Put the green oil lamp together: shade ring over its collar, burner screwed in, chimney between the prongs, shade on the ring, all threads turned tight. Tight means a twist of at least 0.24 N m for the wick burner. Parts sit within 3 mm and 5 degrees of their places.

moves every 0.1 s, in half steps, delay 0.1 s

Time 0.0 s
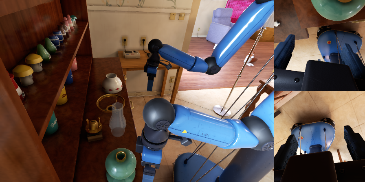C535 R528619438500600500518500598094e605580434 L517619315500600500517500598094e593582323

hold
B502499503
B507497510
B513495520
B519492529
B525490536
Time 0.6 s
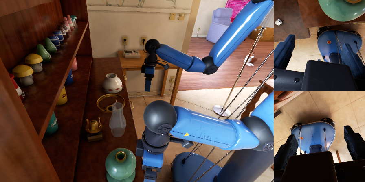C535 R522618435500600500513500599094e600580434 L517618311500600500513500599094e592582323

B529489543
B531489547
B532488549
B533488549
B531488546
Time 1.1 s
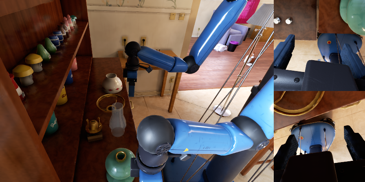C535 R497619421500600500496500600094e577580434 L513619298500600500496500600094e587582323

B527490541
B523491535
B518493527
B511495518
hold
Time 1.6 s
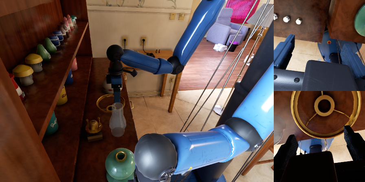C535 R480619407500600500483500599094e556580430 L513619288500600500483500598094e582582322

hold
hold
hold
hold
hold
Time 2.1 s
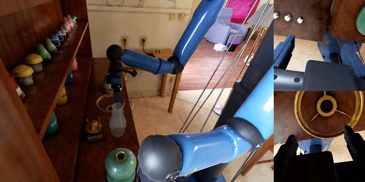C535 R481618407500600500482500598094e554580430 L514618287500600500482500598094e582582322

hold
hold
hold
R487502509500500500482 L508502484500486500500
R470508519 L515508465500472500500
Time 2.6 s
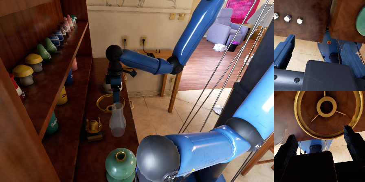C535 R480619407500600500482500598094e554580430 L514619287500600500481500598094e582582322

R462522521 L520514447500458500500
R462534521 L522520439500448500500
R475536514 L518518446500456500500
R490532506 L516512463500470500500
R499518502 L510504480499484502500
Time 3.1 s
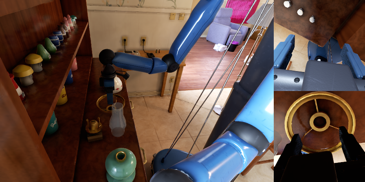C535 R471626412501600500482500598076e548578430 L518623273500600501445499584094e582582318

hold
R502500501 L502498501498500499500
L499500502
hold
R498504499
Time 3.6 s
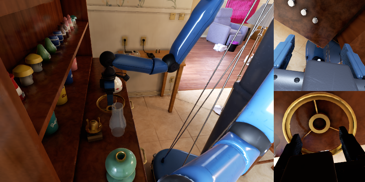C535 R472628412500600500482500598076e549578431 L519623272500600500441500581094e583582318

R500520500
R500540500
R500560500
R500570500
R500556500499500502500
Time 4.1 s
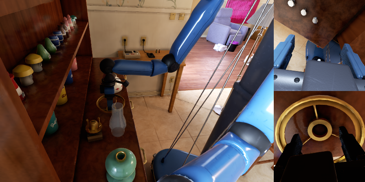C535 R471638412500600500482500598076e549578431 L519623272500600500441500581094e583582318

R500536500
R500518500
hold
hold
R500498500500500500470
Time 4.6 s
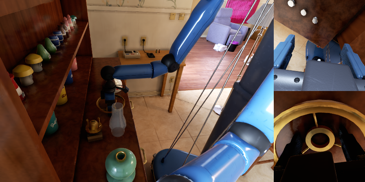C535 R471645412500600500482500598076e549578431 L519623272500600500441500581094e583582318

hold
hold
hold
hold
hold
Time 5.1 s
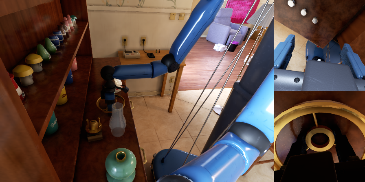C535 R471645412500600500482500598055e549578431 L519623272500600500441500581094e583582318

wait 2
R500480500
R497456496
R489434486500498500500
R480418474500496500500
R472412463498494499500
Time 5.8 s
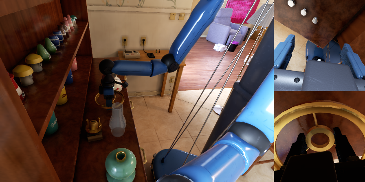C535 R469635409499600500481500598055e548577430 L519623272500600500441500581094e583582318

R469414455499492497500
R468418448499492497500
R471420443498492499500
R477424435498490499500
R484430429500488500500
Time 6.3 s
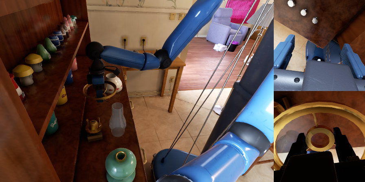C535 R461612396500600498474502597055e536570423 L519623272500600500441500581094e583582318

R493438420499488502500
R504446412497488501500
R518460408498488499500
R527474406500486500500
R538488407500486500500
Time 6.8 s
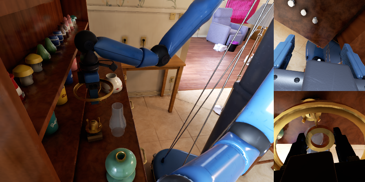C535 R462597372500600498463502593055e530561411 L519623272500600500441500581094e583582318

R544496408499488502500
R550506411499488502500
R553512413500488500500
R556518416500488500500
R555524418500488500500
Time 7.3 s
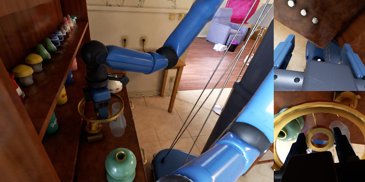C535 R475599347500600499452501588055e534559399 L519623272500600500441500581094e583582318

R556530421502488501500
R555534423502490501500
R551542430500490500500
R543548441497492501500
R527544464497494501500
